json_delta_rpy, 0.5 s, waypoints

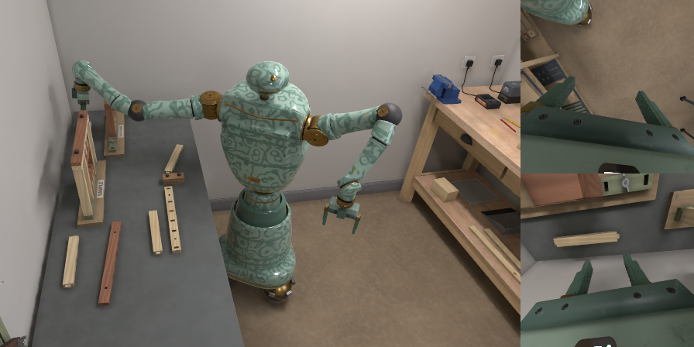R 249 -809 1023, 3 -16 -99, 76 64 -8, 56. L 310 422 847, 0 0 -100, 1 100 0, 110. Base. Camera 1624 480 2021, -77 -24 -60, -34 94 7

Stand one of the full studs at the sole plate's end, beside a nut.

{"right": {"position": {"x": -2.3, "y": -5.2, "z": -21.5}, "rotation": {"roll": -7.0, "pitch": -7.9, "yaw": -32.0}}, "left": {"position": {"x": 0.0, "y": 0.0, "z": -0.1}}, "base": {"forward": 0.0, "left": -0.1, "turn_left": 0.0}}
